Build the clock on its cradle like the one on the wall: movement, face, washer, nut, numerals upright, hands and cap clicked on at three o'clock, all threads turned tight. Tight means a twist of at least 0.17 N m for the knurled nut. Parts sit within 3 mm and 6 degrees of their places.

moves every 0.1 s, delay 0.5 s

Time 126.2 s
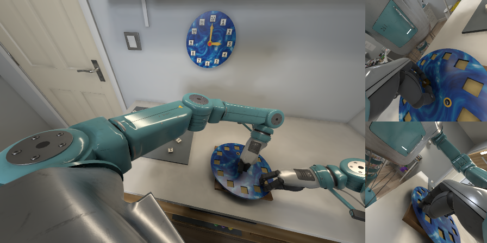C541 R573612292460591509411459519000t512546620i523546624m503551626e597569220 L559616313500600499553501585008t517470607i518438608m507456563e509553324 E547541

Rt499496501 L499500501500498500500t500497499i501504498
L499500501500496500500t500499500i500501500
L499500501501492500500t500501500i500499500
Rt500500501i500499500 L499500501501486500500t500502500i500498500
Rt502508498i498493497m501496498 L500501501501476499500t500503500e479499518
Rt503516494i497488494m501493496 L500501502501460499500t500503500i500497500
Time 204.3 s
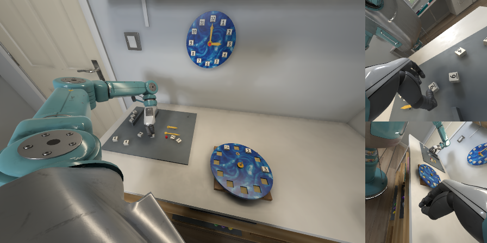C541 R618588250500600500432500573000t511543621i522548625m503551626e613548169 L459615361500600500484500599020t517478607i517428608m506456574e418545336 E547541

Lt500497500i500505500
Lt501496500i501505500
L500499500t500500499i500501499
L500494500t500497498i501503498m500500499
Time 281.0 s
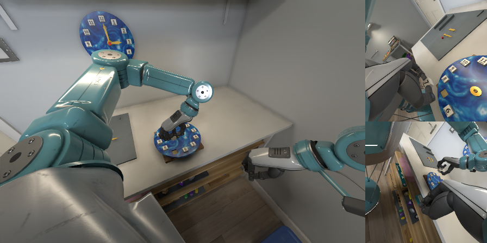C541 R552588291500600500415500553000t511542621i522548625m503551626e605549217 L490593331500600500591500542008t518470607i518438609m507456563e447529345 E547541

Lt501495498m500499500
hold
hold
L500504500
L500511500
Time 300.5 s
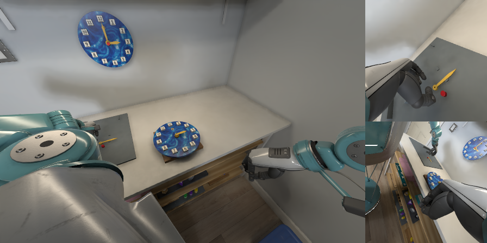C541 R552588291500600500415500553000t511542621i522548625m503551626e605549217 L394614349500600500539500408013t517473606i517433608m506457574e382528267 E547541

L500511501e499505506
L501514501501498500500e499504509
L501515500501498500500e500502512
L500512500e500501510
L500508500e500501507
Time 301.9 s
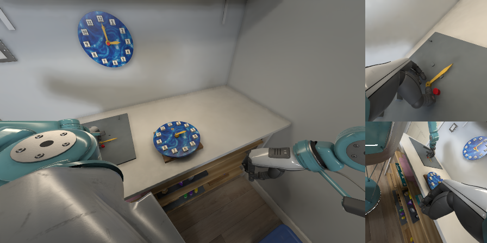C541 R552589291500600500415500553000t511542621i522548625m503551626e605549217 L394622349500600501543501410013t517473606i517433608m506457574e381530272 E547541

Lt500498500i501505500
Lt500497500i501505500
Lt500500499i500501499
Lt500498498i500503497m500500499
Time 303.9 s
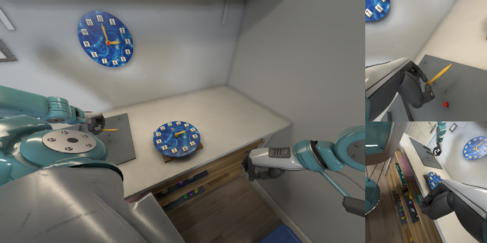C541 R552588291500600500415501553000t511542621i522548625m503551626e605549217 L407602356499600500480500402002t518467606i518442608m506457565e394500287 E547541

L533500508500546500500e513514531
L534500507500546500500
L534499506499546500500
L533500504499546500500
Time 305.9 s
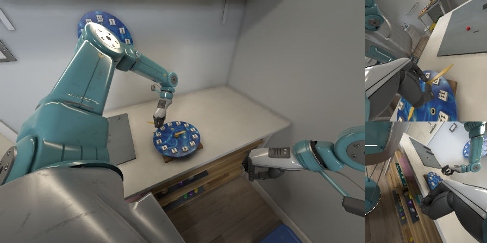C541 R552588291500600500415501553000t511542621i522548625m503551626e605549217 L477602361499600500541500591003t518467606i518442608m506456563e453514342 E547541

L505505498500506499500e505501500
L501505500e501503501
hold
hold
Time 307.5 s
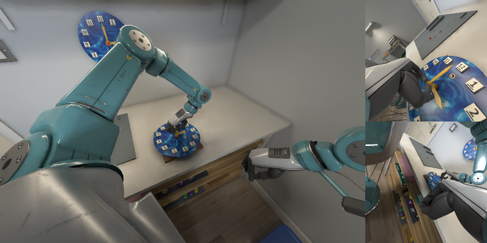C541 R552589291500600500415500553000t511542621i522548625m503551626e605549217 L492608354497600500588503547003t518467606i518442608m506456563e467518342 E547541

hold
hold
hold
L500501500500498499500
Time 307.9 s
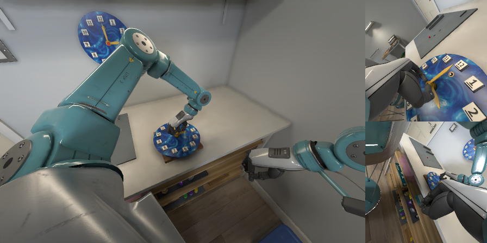C541 R552589291500600500415500553000t511542621i522548625m503551626e605549217 L492610354497600500588503547003t518467606i518442608m506455563e468519343 E547541

L500503500500497499500
L499506500
L499508500
L499512500
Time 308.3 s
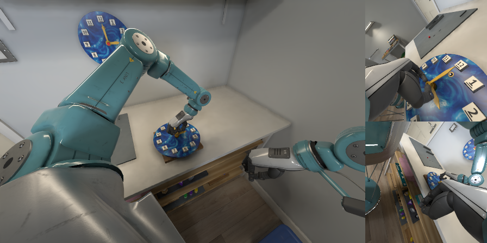C541 R552589291500600500415500553000t511542621i522548625m503551626e605549217 L492610354497600500588503547003t517467606i518442608m506455563e468519343 E547541

L500515500
L499517500
L498516501
hold
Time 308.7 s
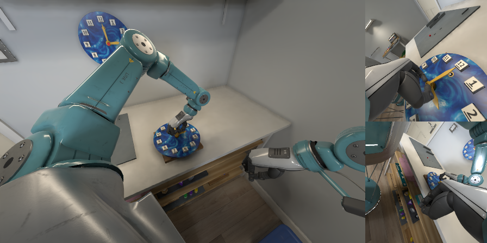C541 R552589291500600500415500553000t511542621i522548625m503551626e605549218 L492611355498600500587502549003t517466606i518442607m506455563e467520343 E547541

hold
L499506501
L498500501
L499497501
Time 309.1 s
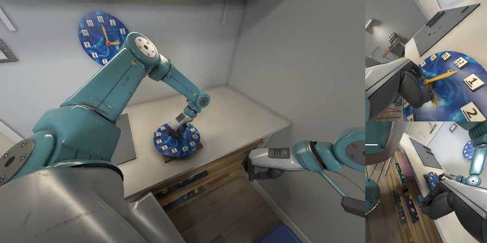C541 R552589291500600500415500553000t511542621i522548625m503551626e605549218 L493613355498600500587502549002t517465604i519442606m506455563e468521344 E547541

L499495500
L499496500
hold
hold
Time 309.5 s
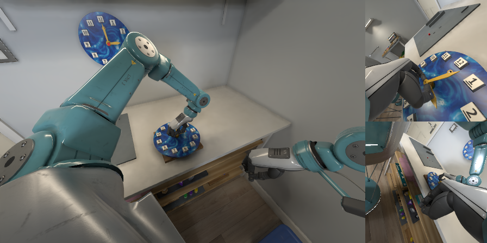C541 R552589291500600500415500553000t511542621i522548625m503551626e605549217 L492613354498600500587502549002t517466605i518442607m506455563e468520343 E547541

hold
L500500500
hold
Lt502496498
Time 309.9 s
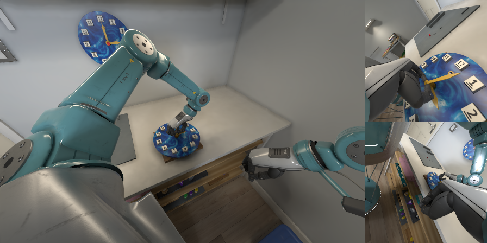C541 R552589291500600500415500553000t511542621i522548625m503551626e605549217 L492611354498600500587502549003t517466606i518442608m506455563e467519343 E547541

hold
L500500500500497500500
L501501500502481501500
L501503500504466502500
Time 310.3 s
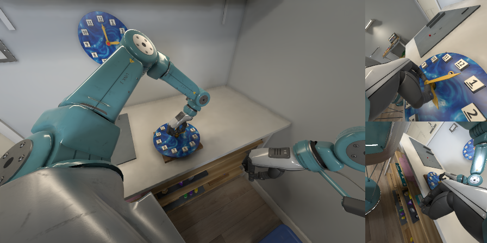C541 R552589291500600500415500553000t511542621i522548625m503551626e605549217 L492611354498600500587502549003t517466606i518442608m506455563e467519343 E547541

L500503500503474502500
L500502500500490501500
hold
hold
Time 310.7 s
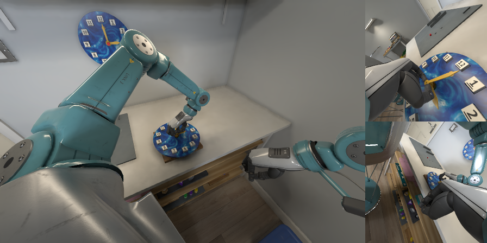C541 R552589291500600500415500553000t511542621i522548625m503551626e605549217 L492611354497600501581502559003t518466606i518442608m506455563e467520343 E547541

hold
hold
hold
Lt500498499i501503499
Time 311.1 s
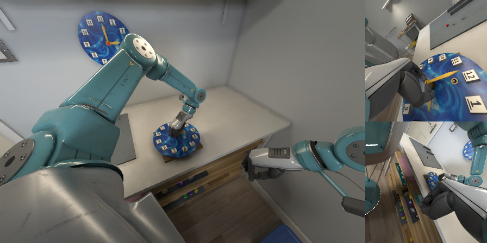C541 R552589291500600500415500553000t511542621i522548625m503551626e605549217 L492612354495600502565502576003t518466606i518442608m506455563e466522344 E547541

Lt499500500i500501500
Lt500501500i500499500
Lt500502500i499498500
Lt501503500i500498499
Lt500503500i499497500
Lt500503500i500497500
Lt500501500i500497500m500501502
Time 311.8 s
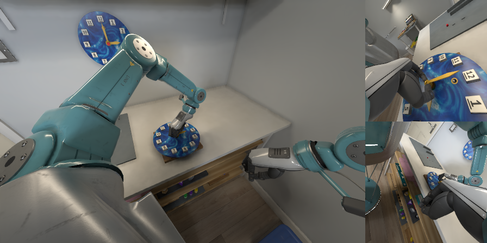C541 R552589291500600500415500553000t511542621i522548625m503551626e605549217 L493612354495600502565502576003t518467606i518442608m506455563e466522344 E547541

Lt500499500m500502506
Lm500502507
Lm500501507
L500498500m500500506
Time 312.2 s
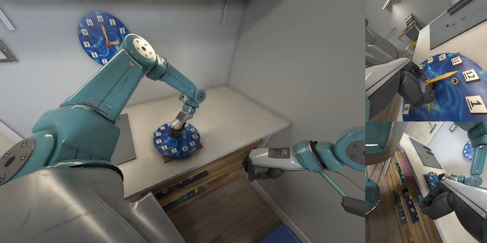C541 R552589291500600500415500553000t511542621i522548625m503551626e605549217 L492612354495600502565502576008t518470606i518439608m506455563e466522344 E547541

L500496500
L500496500
hold
hold
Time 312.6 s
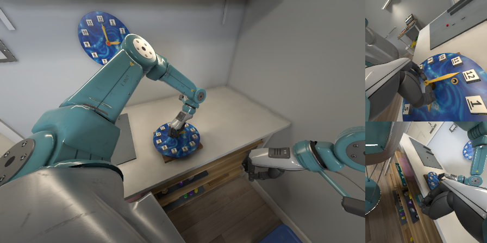C541 R552589291500600500415500553000t511542621i522548625m503551626e605549217 L492612354495600502565502576008t518470606i518437608m506457569e466522344 E547541

Lm500500501
hold
hold
hold
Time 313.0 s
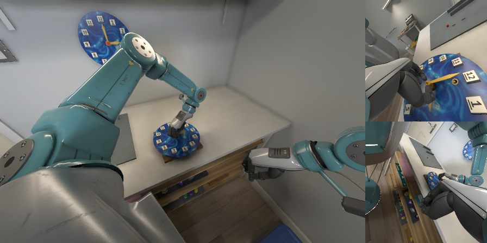C541 R552589291500600500415500553000t511542621i522548625m503551626e605549217 L493611354495600502565502576008t518469606i518437608m506457574e466521343 E547541

Lt499495500i500505500
hold
Lt500496500i501505500
Lt501502500i501505500
Li500501500
Lt500500499i500502499m500500499
Lt500497499i500502498m500500497
Lt500497499
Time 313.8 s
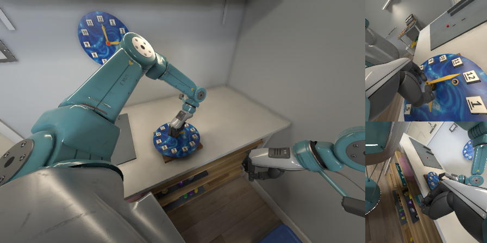C541 R552589291500600500415500553000t511542621i522548625m503551626e605549217 L493611354495600502565502576002t517466607i518441608m506457574e466521343 E547541

Lt500496499i500504499m500500497
Lm500500497
Lm500500497
Li501504498m500500497
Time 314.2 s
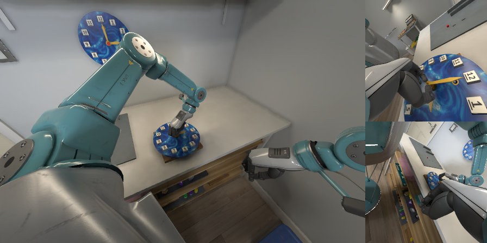C541 R552589291500600500415500553000t511542621i522548625m503551626e605549217 L492611354495600502565502576003t518467606i519442608m506457573e466521343 E547541

Lm500499498
hold
hold
hold
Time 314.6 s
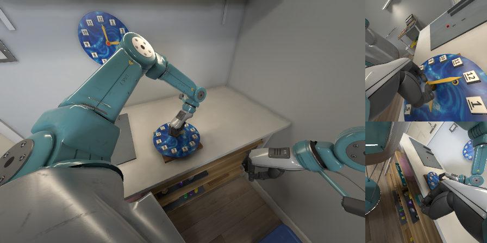C541 R552589291500600500415500553000t511542621i522548625m503551626e605549217 L492611354495600502565502576002t518467606i518443608m506457570e466521344 E547541

hold
hold
hold
hold
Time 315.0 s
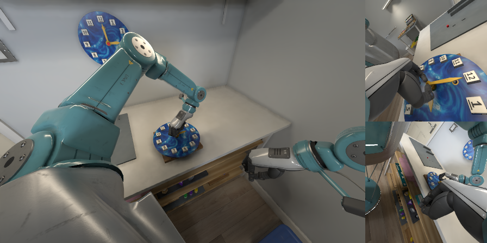C541 R552589291500600500415500553000t511542621i522548625m503551626e605549217 L493611354495600502565502576002t518467607i519443608m506456567e466521344 E547541

L500500500501496499500
L500500500501492499500
L500500501500494499500m500500501
Lt500496498
hold
Lt501494497i501506497m500500499
hold
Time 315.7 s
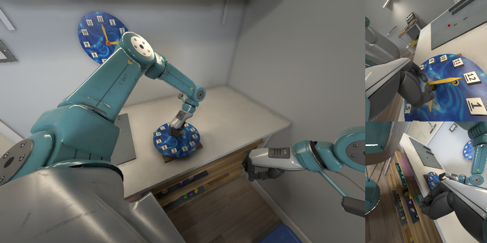C541 R552589291500600500415500553000t511542621i522548625m503551626e605549217 L493611354496600502559501581002t518467607i519443608m506456567e465521344 E547541

Lt501493496i501507496m500500498
hold
Lt501492496i501509496m500500497
L500500500
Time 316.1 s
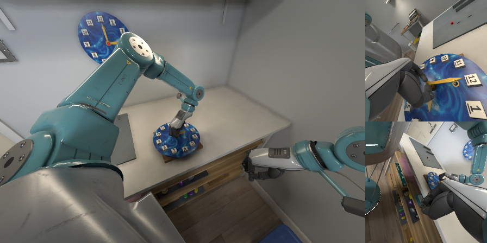C541 R552589291500600500415500553000t511542621i522548625m503551626e605549217 L493611354496600502559501581002t518466606i519443608m506456568e464521344 E547541

hold
Lt501491496i502509495m500499498
hold
hold
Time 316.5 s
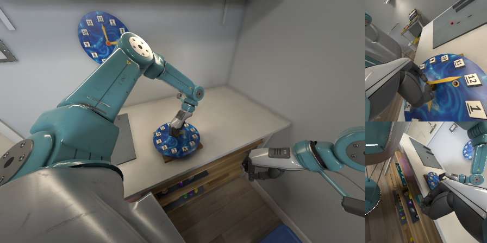C541 R552589291500600500415500553000t511542621i522548625m503551626e605549217 L493611354496600502559501581002t518466606i518442608m506456566e464521344 E547541

hold
hold
hold
hold
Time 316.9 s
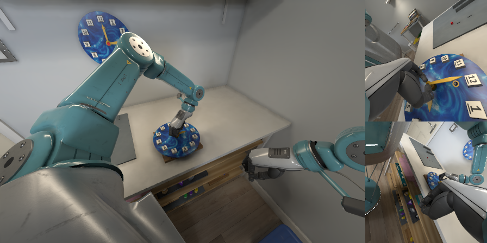C541 R552589291500600500415500553000t511542621i522548625m503551626e605549217 L493611354496600502559501581002t518466607i519443609m506455563e464521344 E547541

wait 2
L500501500
L500502500
L500505500
L500509500
L500513500
L500516500
L499517500
L499518500
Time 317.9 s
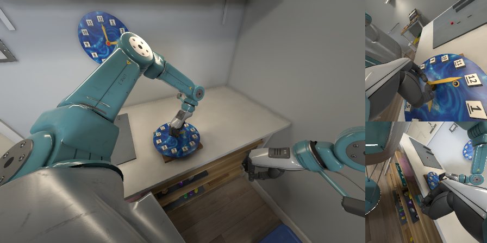C541 R552589291500600500415500553000t511542621i522548625m503551626e605549217 L493611354496600502559500581003t518466607i519443608m506455563e464521344 E547541

L498517500
L498512500
L498507500e496507502
L498502500e497502501
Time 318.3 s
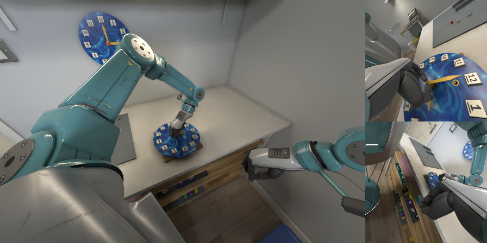C541 R552589291500600500415500553000t511542621i522548625m503551626e605549218 L493612355496600503559500581003t518466605i519441607m506455563e465522344 E547541

L498499501e499499500
L499496500e497499500
Le498499500
L499498500
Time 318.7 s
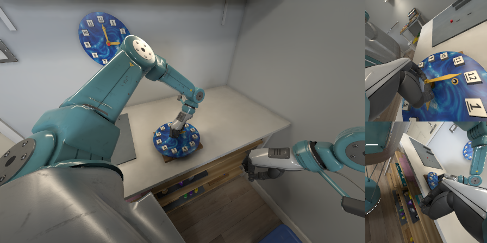C541 R552589291500600500415500553000t511542621i522548625m503551626e605549218 L493613355497600503559500581002t518466605i519442606m506455563e465523345 E547541

hold
hold
hold
hold
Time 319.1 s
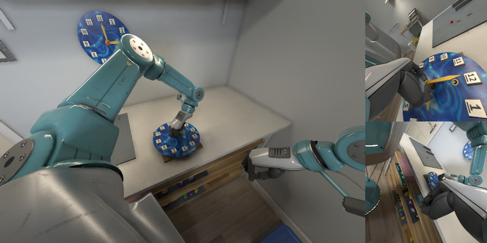C541 R552588291500600500415500553000t511542621i522548625m503551626e605548217 L493611354496600502559500581002t517466606i519443609m506455563e464522344 E547541

hold
Li502510494
hold
hold
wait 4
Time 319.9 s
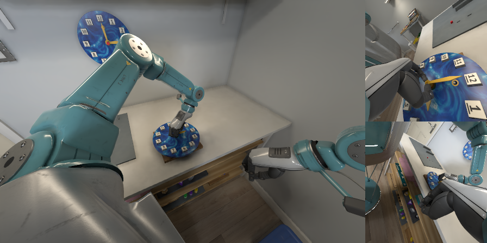C541 R552588291500600500415500553000t511542621i522548625m503551626e605548217 L493611354497600502559500581002t518466606i520442609m506455563e464522344 E547541

L500499501500501500500t501496498i500505497
Lt500500499i500501500
L500499500500501500500t500501500i500499500
L500499500t500502500i500498500
Lt500503500i500498499
L500498501t500504501i500497500
L500490500t499508501i499491499m500501504
L500479500t499510502i498489499m500501506
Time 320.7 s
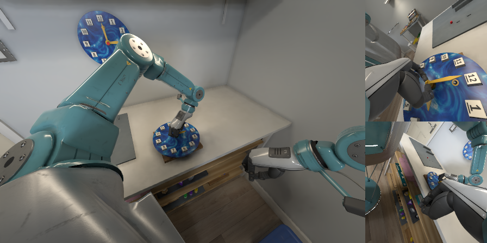C541 R552588291500600500415500553000t511542621i522548625m503551626e605549217 L493611354496600502560500580003t518466606i520441610m506455563e464521344 E547541

L500461500t500506501i498492499
L500447500t500502499i498496499m500500506
L500445499500499500500m500500505
L500451499m500501505
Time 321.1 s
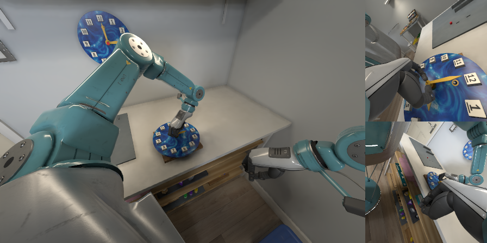C541 R552588291500600500415500553000t511542621i522548625m503551626e605549217 L493609354497600502560500580010t518471607i520437609m506455563e463520343 E547541

L500466500
L500482500
L500493501
Li500501500
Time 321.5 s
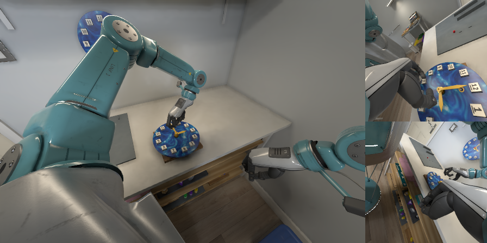C541 R552588291500600500415500553000t511542621i522548625m503551626e605549217 L493589354497600502560500580019t517477607i517429608m506456571e458510340 E547541

L500500500
hold
hold
hold
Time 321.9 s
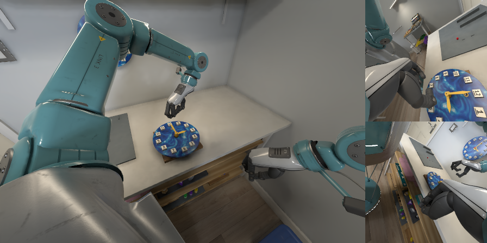C541 R552588291500600500415500553000t511542621i522548625m503551626e605549217 L493579354497600502559500581018t517476606i517429608m506457574e456506338 E547541

L500501499499499499500
L501502497498499498500
L503504493496498495500
L505506489493496492500
L506507486490495489500
L508507483489493486500e484508503
L511506480487491484500e481509502
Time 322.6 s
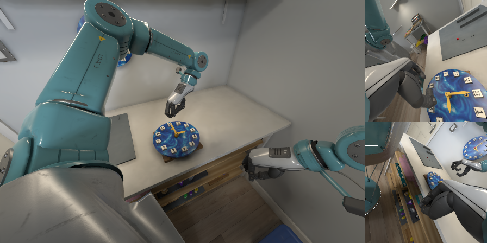C541 R552588291500600500415500553000t511542621i522548625m503551626e605549217 L493580354498600501559500581018t517476606i517430608m506457574e456506339 E547541

L514504478485489481500e477512502
L517501478483487479500e473515501
L520495479482484477500e471517500
L522490481481481476500e470520499
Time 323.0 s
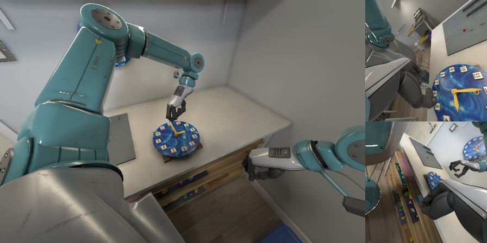C541 R552588291500600500415500553000t511542621i522548625m503551626e605548217 L495582348511599490554502584018t517476606i517430608m506457574e450509340 E547541

L524484485480478474500e468522497
L525479491479475474500e467525495
L523474500478472474500e465528492
L520470510477469475500e464532489
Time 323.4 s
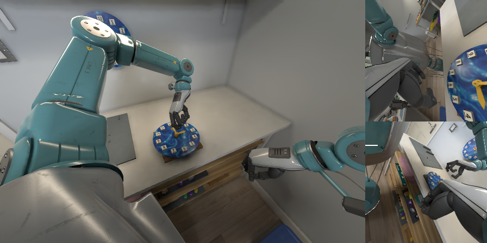C541 R552588291500600500415500553000t511542621i522548625m503551626e605549217 L503583338541587473540509591018t517476606i517430608m506457574e440516340 E547541

L516467522476466477500e465534486
L511468535474463479500
L503471549472460482500
L493477560469459487500
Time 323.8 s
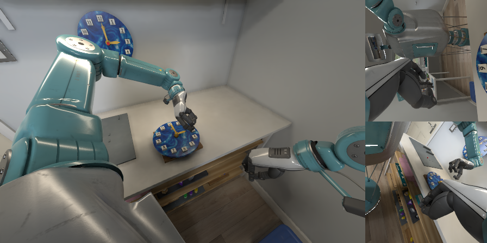C541 R552588291500600500415500553000t511542621i522548625m503551626e605549217 L515574333578556473514527595018t517476606i517430608m506457574e426526338 E547541

L482484566466460491500
L472495566463463494500e476538472
L464506559461469496500e481535472
L460515547459475497500e484534471
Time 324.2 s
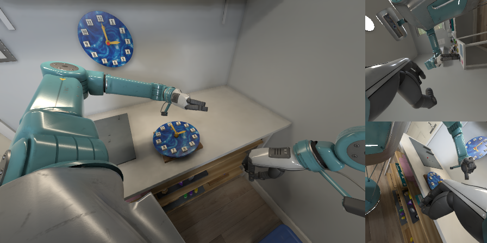C541 R552588291500600500415500553000t511542621i522548625m503551626e605549217 L522560346597523506481561577018t517476606i517430608m506457574e412540332 E547541

L459520533458481497500e487532471
L461525518458487496500
L465526503459493495500e493533469
L469524488460500493500e495529469
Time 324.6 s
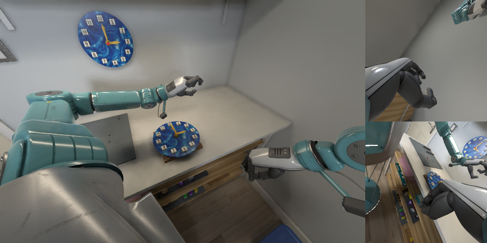C541 R552588291500600500415500553000t511542621i522548625m503551626e605549217 L511556378582530548461591511018t517476606i517430608m506457574e402555321 E547541

L473520476463505493500e497527469
L477514466468509492500e500526470
L478510461473512493500e501522471
L475506459479514496500e501518472
